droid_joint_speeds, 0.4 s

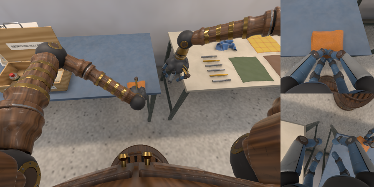R joints 50 104 -116 116 92 -61 3, 603 -256 148, 0 0 -100, 51 86 0, 55, tips 0 -37 179, 37 0 179, 0 37 179, -37 0 179. L joints 16 81 -129 122 -158 86 82, 574 -13 31, 67 -1 -74, 52 -71 47, 4, tips 0 11 180, 11 3 182, -1 -13 181, -12 -4 181. Torso joints 364. Base. Camera 105 -7 793, 51 -3 -86, -7 -100 0

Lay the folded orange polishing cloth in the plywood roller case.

[0.00, 0.00, 0.00, 0.00, 0.00, 0.00, 0.00, 0.72, 0.000, 0.000, 0.000, 0.000, 0.000, 0.000, 0.000, 0.000, 0.000, 0.000, 0.000, 0.000, 0.06, 0.11, 0.11, 0.09, 0.11, 0.01, -0.07, 1.00, 0.000, 0.000, 0.000, 0.000, 0.000, 0.000, 0.000, 0.000, 0.000, 0.000, 0.000, 0.000, 0.000, 0.000, 0.000, 0.000]
